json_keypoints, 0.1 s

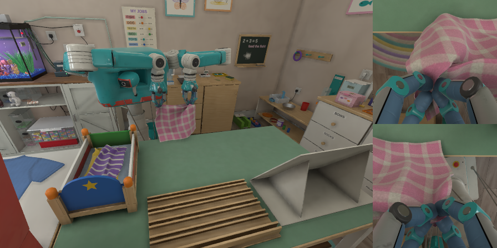R 332 60 192, -1 0 -100, -84 -54 0, 0, tips 0 -5 121, 8 0 123, 0 9 123, -13 0 121. L 366 218 190, 0 0 -100, 53 -85 0, 6, tips 0 7 122, 10 0 122, 0 -13 122, -5 0 122. Base. Camera 1117 -187 546, -77 40 -50, 45 89 3
{"right": {"points": [332.5, 59.2, 312.1, 340.4, 65.2, 192.1, 323.2, 54.2, 192.1], "thumb": [0.0, -4.6, 121.0], "index": [8.2, 0.0, 122.9], "middle": [0.0, 9.2, 123.2], "ring": [-13.2, 0.0, 121.5]}, "left": {"points": [365.7, 217.6, 309.7, 373.1, 206.8, 189.7, 359.1, 229.1, 189.7], "thumb": [0.0, 7.1, 121.7], "index": [10.2, 0.0, 122.4], "middle": [0.0, -12.6, 122.0], "ring": [-5.0, 0.0, 122.2]}, "base": [0.0, 0.0, 0.000]}

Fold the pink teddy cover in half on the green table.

{"right": {"points": [308.7, 59.7, 312.0, 316.2, 65.4, 191.9, 299.3, 54.7, 192.0], "thumb": [0.0, 8.3, 112.2], "index": [-14.6, 0.0, 106.5], "middle": [0.0, -14.7, 106.2], "ring": [7.2, 0.0, 109.0]}, "left": {"points": [341.8, 218.2, 310.2, 347.2, 210.0, 190.2, 336.5, 227.0, 190.2], "thumb": [0.0, -6.5, 113.3], "index": [-11.7, 0.0, 107.6], "middle": [0.0, 8.8, 108.5], "ring": [17.0, 0.0, 106.2]}, "base": [-0.3, 0.0, 0.000]}
